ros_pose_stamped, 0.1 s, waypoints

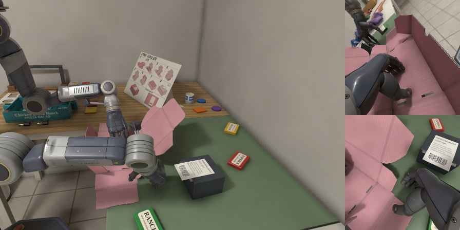R 576 -104 42, -45 34 -82, 87 38 -32, 60, tips 15 9 124, 21 84 125, 4 84 125, -13 85 122, -27 84 111. L 464 135 18, 4 0 -100, -23 97 -1, 53, tips 15 -13 124, 21 -80 126, 4 -81 125, -12 -81 122, -28 -83 109. Base. Camera 579 -648 554, 14 88 -45, 99 -14 4
right_pose: {position: {x: 0.5757, y: -0.1040, z: 0.0424}, orientation: {x: -0.559, y: -0.775, z: -0.007, w: 0.296}}
right_gripper: {position: 0.0600}
right_thumb: {thumb_x: 0.0151, thumb_y: 0.0093, thumb_z: 0.1244}
right_index: {index_x: 0.0208, index_y: 0.0842, index_z: 0.1252}
right_middle: {middle_x: 0.0040, middle_y: 0.0844, middle_z: 0.1254}
right_ring: {ring_x: -0.0126, ring_y: 0.0853, ring_z: 0.1216}
right_little: {little_x: -0.0271, little_y: 0.0837, little_z: 0.1107}
left_pose: {position: {x: 0.4640, y: 0.1351, z: 0.0177}, orientation: {x: -0.113, y: 0.993, z: -0.003, w: 0.018}}
left_gripper: {position: 0.0525}
left_thumb: {thumb_x: 0.0150, thumb_y: -0.0129, thumb_z: 0.1243}
left_index: {index_x: 0.0214, index_y: -0.0804, index_z: 0.1258}
left_middle: {middle_x: 0.0042, middle_y: -0.0805, middle_z: 0.1253}
left_ring: {ring_x: -0.0124, ring_y: -0.0810, ring_z: 0.1216}
left_little: {little_x: -0.0276, little_y: -0.0829, little_z: 0.1094}
base: {forward: 0.0000, left: 0.0000, turn_left: 0.000}

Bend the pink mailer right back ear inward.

right_pose: {position: {x: 0.5886, y: -0.0803, z: 0.0439}, orientation: {x: -0.565, y: -0.757, z: 0.025, w: 0.327}}
right_gripper: {position: 0.0596}
right_thumb: {thumb_x: 0.0157, thumb_y: 0.0088, thumb_z: 0.1244}
right_index: {index_x: 0.0208, index_y: 0.0847, index_z: 0.1252}
right_middle: {middle_x: 0.0040, middle_y: 0.0850, middle_z: 0.1254}
right_ring: {ring_x: -0.0126, ring_y: 0.0852, ring_z: 0.1216}
right_little: {little_x: -0.0280, little_y: 0.0874, little_z: 0.1093}
left_pose: {position: {x: 0.4632, y: 0.1365, z: 0.0097}, orientation: {x: -0.114, y: 0.993, z: 0.000, w: 0.016}}
left_gripper: {position: 0.0508}
left_thumb: {thumb_x: 0.0128, thumb_y: -0.0147, thumb_z: 0.1251}
left_index: {index_x: 0.0206, index_y: -0.0807, index_z: 0.1256}
left_ring: {ring_x: -0.0124, ring_y: -0.0809, ring_z: 0.1216}
